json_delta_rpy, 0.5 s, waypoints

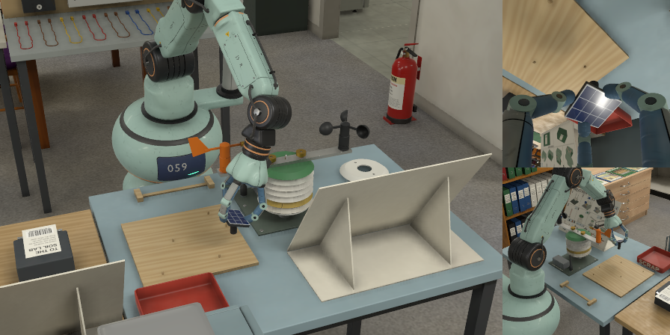R 533 -17 128, 5 -37 -93, 99 17 -2, 45, tips 0 -25 143, 31 15 145, -29 13 145. Base. Camera 1753 -447 979, -81 32 -49, 37 93 0

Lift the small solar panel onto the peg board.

{"arm": {"position": {"x": -5.0, "y": -27.1, "z": -50.6}, "rotation": {"roll": -2.4, "pitch": -1.7, "yaw": -9.2}, "grip": 0.22, "thumb": {"thumb_x": 0.0, "thumb_y": 1.5, "thumb_z": -0.6}, "index": {"index_x": -29.6, "index_y": -3.8, "index_z": -11.0}, "middle": {"middle_x": 28.3, "middle_y": -2.5, "middle_z": -10.7}}, "base": {"forward": -0.1, "left": 0.2, "turn_left": 0.0}}
